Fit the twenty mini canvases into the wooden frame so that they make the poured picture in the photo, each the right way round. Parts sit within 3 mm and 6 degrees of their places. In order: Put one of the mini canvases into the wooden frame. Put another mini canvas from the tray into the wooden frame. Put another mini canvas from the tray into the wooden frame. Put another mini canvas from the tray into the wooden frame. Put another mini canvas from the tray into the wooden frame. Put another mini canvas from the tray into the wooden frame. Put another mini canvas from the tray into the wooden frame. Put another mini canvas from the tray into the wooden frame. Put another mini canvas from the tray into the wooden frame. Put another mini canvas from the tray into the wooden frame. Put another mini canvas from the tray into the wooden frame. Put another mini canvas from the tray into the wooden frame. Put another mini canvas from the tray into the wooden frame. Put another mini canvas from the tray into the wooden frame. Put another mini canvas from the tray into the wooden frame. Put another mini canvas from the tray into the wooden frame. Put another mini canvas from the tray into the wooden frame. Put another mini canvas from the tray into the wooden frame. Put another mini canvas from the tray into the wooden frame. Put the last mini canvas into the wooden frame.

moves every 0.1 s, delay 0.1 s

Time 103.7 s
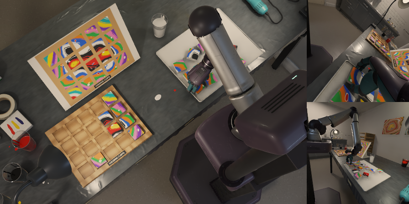C571 R549854397500600500429500430046t515517624i524577625m507578625r490540563l479540557e539723396

R500490499l500500498
R500482499r500500497l500500498
R499474498i500492499l500500498
R491472492500501500500r500501497l500501498
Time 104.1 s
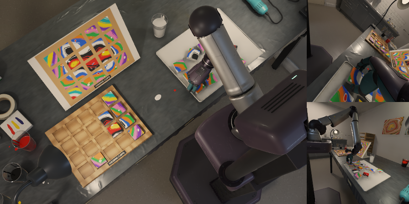C571 R548851397500600500429500430045t515516624i524576626m506577625r490540561l479540555e540719393

R478476482
R465483471500501500500t500515498r500501498l500501498
R455489463500501500500
R450493460500502500500r500501498l500501498
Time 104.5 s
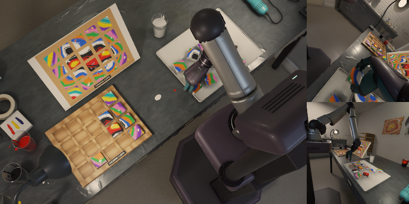C571 R539843389500600500428500431045t515516625i524576626m506577625r490541558l478541552e538711382

R448495458
R448497458
R448498457500501500500i499492499r500502499
R448499457500501501500
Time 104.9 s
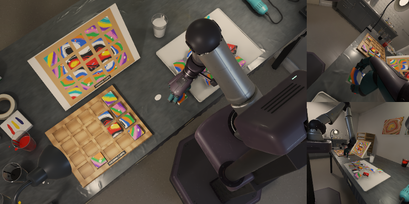C571 R523842377501600500427501432045t514516625i524576626m506577625r490542556l478542551e534707371

R447499457500502501500
R448499457
R447499458500502501500e487499470
R448499457e486501470
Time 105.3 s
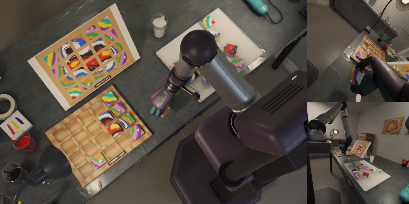C571 R503842361501600500425501433045t514516625i524576626m506576625r490543556l478542551e530705361

R447499457
R449500458500501501500
R450501460500502501500
R455502463
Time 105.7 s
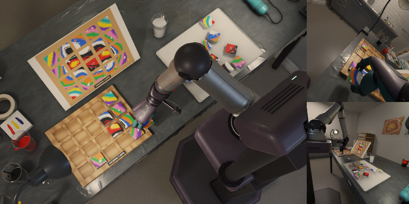C571 R486842347501600501425501434045t514516625i524576626m506576625r490543556l478542551e525707352

R459503466
R465504471500501500500
R471505476500502500500
R477506481
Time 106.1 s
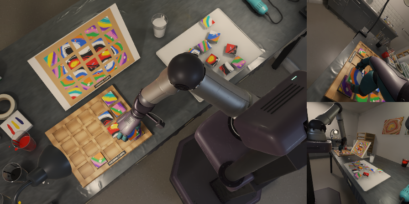C571 R473844336501600500424501436045t514516625i524576626m506576625r490543556l478542551e521710347

R484507486
R491508492
R496508496
R499508499
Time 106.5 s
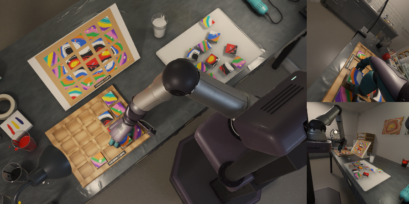C571 R469846333501600500423501436045t514516625i524576626m506576625r490543556l478542551e519713346

R500506499500500501500
R501503500
hold
R502500500
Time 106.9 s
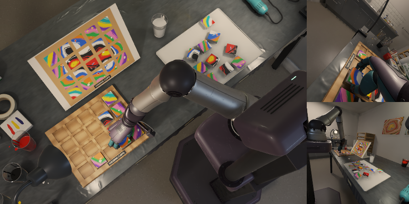C571 R469848333500600500423500436045t514516625i524576626m506576625r490543556l478542551e517714346

Rt502515498m500493499
hold
hold
R502503499500501500500
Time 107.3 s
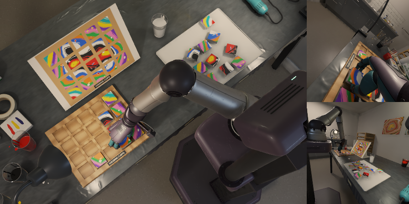C571 R469849333500600500423500436045t515516625i524576626m506576625r490543556l478542551e517714346

R502506500500502500500
R502508500
R501508500e494507496
R501506499
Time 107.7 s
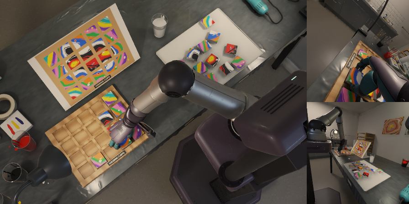C571 R469851333500600500422500438045t515516625i524576626m506576625r490543556l478542551e516716346

R501504499
hold
R501501500
hold
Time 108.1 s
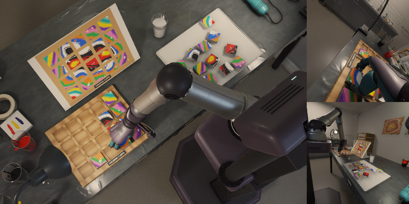C571 R469852333500600500422500438045t515516625i524576626m506576625r490543556l478542551e515717345

hold
hold
Rt499498500i500506500m500505500
Rt499497500i500507500
Rt499496500m501505501
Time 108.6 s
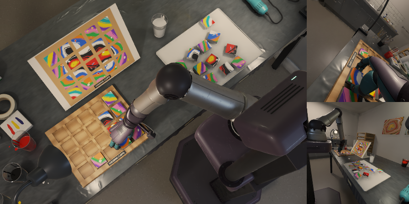C571 R469852333500600500422500438050t514514625i524580626m506579625r490543556l478542551e515717345

Ri500507500m501505500
Rt500499500i500504500m500505500
Rt500501500
Rt501503500i501500500
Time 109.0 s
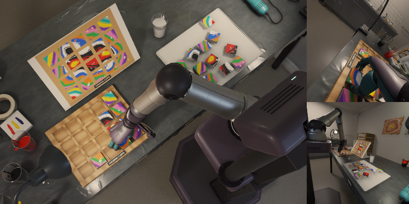C571 R469852333500600500422500438057t514513625i524586626m507585626r490543556l478542551e515717345

Rt501504499
Rt501505499
Rt501503500
Rt501504500
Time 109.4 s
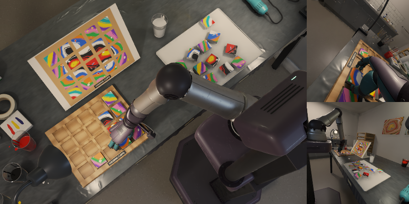C571 R469852333500600500422500438055t514515624i525586626m506586626r490543556l478542551e515717345

hold
Rt502504500
hold
R501498499
R501496499
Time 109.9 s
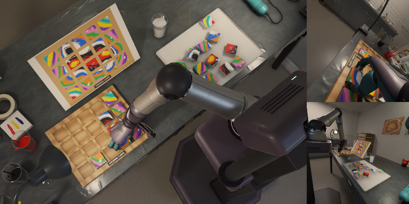C571 R469852333500600500422501438055t515516624i525586626m506586626r490543556l478542551e515717345

R501492499t502503500
R500489498t502502500
R498486498t501501500
R496482496t501499500
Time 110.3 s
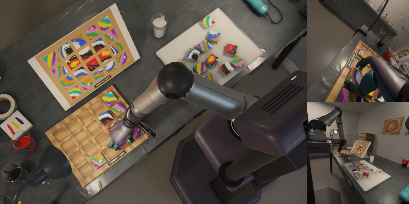C571 R469849332500600500422500438054t517517625i525586626m506586626r490543556l478542551e517715345

R499480499t500498499
R507481504500501500500t498498500
R518485512500502500500t497499500i499500500
R529490521i498500500m499500500
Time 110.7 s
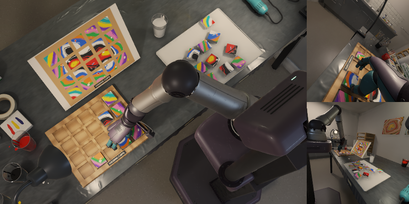C571 R469844333500600500421500438056t516515624i525586626m506586626r490543556l478542551e521710345

R538494528500502500500i497500500m498500500
R546496535500503500500
R552498538500503500500e513491517
R555498540500503500500e512493519
